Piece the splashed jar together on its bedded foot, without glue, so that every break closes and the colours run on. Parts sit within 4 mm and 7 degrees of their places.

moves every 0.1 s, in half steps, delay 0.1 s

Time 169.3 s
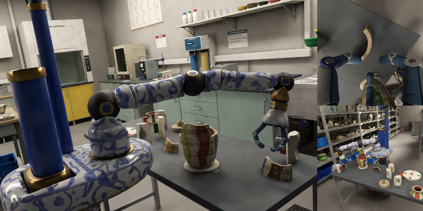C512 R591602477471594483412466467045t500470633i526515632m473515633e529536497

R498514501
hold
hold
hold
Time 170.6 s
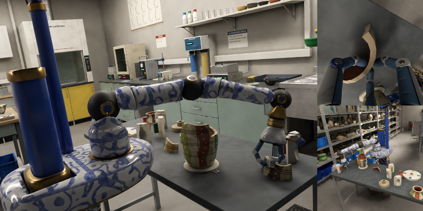C512 R587618475472595484411468467013t500484633i512508633m488507633e528540502

Rt500505496i493494494m507495494
Rt500515492i484490486m516491486
R500500500t500517489i480488481m520488481
Rt500516489i484489484m516488484
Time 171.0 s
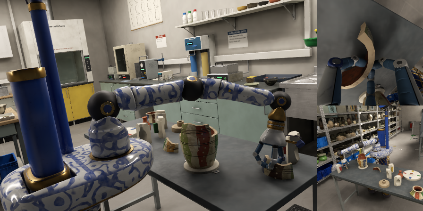C512 R587619475472595484411468467007t500483631i507506630m493506630e528541503

Rt500516490i487489488m515488486
R500494500t500512493i492491493m511490491
R500474500i493491493
R500448500t500511493i494491493m509491491
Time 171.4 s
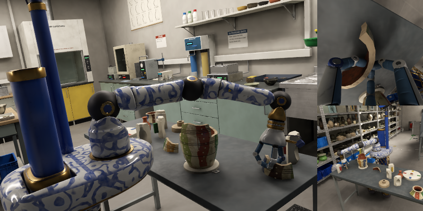C512 R587619475472595484411468467007t500484632i505506630m493506631e528540503

R500420500500490500500t500510494i495492494m508491492
R498400501500474500500i496492495m507491493
R497396504502446499500i495492494m508491491e473434544
R492404506502424499500t500511493i492492491m509490491e459430560
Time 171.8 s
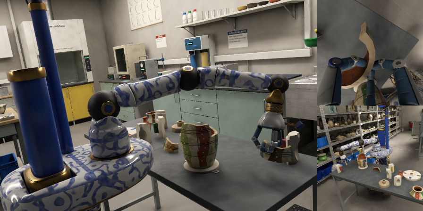C512 R587600474475595481416469455006t500483632i505506630m493506631e526531506

R482414517502412499500t500512492i491492490m510490490e443424573
R469426523502410499500m509490490e428416574
R461440529500410500500i491492491
R454452533500410500500
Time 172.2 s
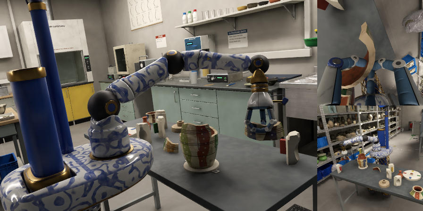C512 R583583478492596472460471413006t500483632i505506630m493506631e514514520

R452462537503410501500
R449468536503410501500
R449472536501410502500m509489491
R450476538502410504500
